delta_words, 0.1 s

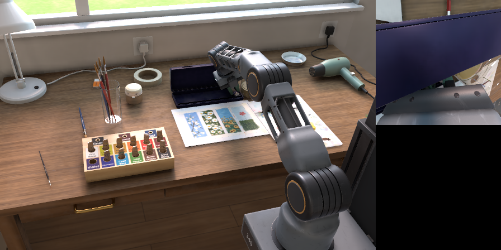R 194 769 1245, 34 89 30, 88 -41 24, 17. Base. Camera 794, 2 61 79, 100 -3 0

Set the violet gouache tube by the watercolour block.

R left 1 down 2 near 1 tipaway 0 close 2 B500500500
